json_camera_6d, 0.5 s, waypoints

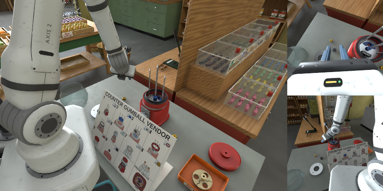R -92 -100 830, 4 21 98, 97 21 -8, 29. Base. Camera 722, 2 -78 -63
{"arm": {"position": [-0.092, -0.100, 0.830], "rotation": [0.225, -0.954, 0.197, 0.974, 0.212, -0.085], "gripper": 0.029}, "base": [0.000, 0.000, 0.000]}

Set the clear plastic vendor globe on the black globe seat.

{"arm": {"position": [-0.194, -0.098, 0.859], "rotation": [0.173, -0.904, 0.391, 0.983, 0.132, -0.128], "gripper": 0.084}, "base": [0.000, 0.000, 0.000]}
